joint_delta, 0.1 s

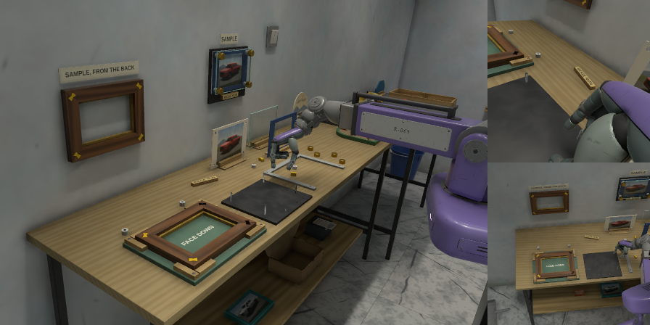R joints 26 87 32 43 -75 -39, 591 -99 85, -12 42 -90, 97 25 -1, 17, tips 15 23 122, 15 72 123, 6 36 87, -8 31 78, -18 32 70. Torso joints 587. Base. Camera 309 1113 578, 30 -88 -37, -94 -35 6

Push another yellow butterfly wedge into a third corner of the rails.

R557497516498476472501t500500500i499500500m500500499r500500500l500500501 B500500500
